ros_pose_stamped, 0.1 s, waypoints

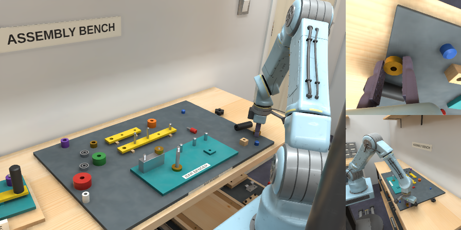R 393 -373 27, 1 0 -100, -49 87 0, 27. Base. Camera -161 614 622, 64 -63 -44, -68 -73 5
pose: {position: {x: 0.3930, y: -0.3731, z: 0.0270}, orientation: {x: -0.252, y: 0.968, z: 0.001, w: 0.003}}
gripper: {position: 0.0266}
base: {forward: 0.0000, left: 0.0000, turn_left: 0.000}

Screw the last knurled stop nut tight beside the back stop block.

pose: {position: {x: 0.3940, y: -0.3737, z: 0.0276}, orientation: {x: -0.250, y: 0.968, z: 0.001, w: 0.007}}
gripper: {position: 0.0153}
base: {forward: 0.0000, left: 0.0002, turn_left: 0.000}
